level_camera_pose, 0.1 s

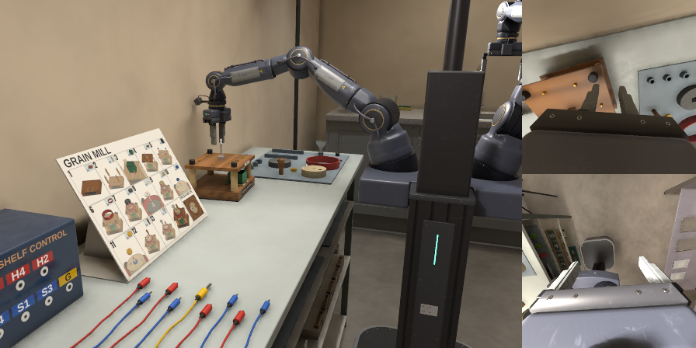R 878 75 1611, 0 100 0, 94 0 -35, 110. L -164 312 1613, 0 100 0, 57 0 82, 36. Base. Camera 474, 0 27 96, 100 0 0
R720519653500600500594500465110 L459578653500600500557500582036 B500500500

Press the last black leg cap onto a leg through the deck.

L470579661500600500557500582036
